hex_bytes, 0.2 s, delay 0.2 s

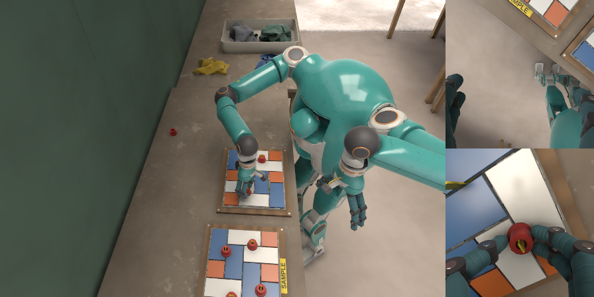R 44 946 689, -1 100 -2, -53 -2 -85, 28, tips 0 -23 145, 12 21 146, -12 22 147. L 279 711 462, 0 100 0, -46 0 89, 126, tips 0 75 145, 12 -74 147, -12 -74 147. Base. Camera 995, -4 72 69, 100 5 0

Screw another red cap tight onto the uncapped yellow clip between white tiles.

7F37F77FD7FA8172F0C78800800800800800800800800800800800800800800800000800800800800800800800800800800800800
